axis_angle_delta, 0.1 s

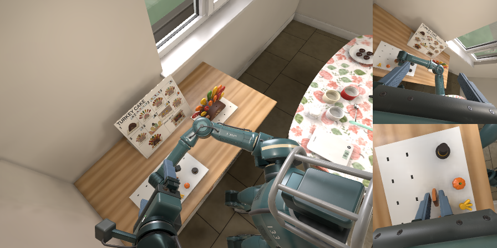R 490 -168 65, -24 -24 -94, -78 62 4, 19. L 449 -24 651, 22 -74 -63, -51 -64 57, 110. Base. Camera 338 65 1114, 9 -47 -88, -100 -4 -8

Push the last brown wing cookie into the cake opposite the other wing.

right position: 0.0 0.0 0.0; gripper: 1.3
left position: 0.0 0.0 0.0
base: 0.0 0.0 0.0
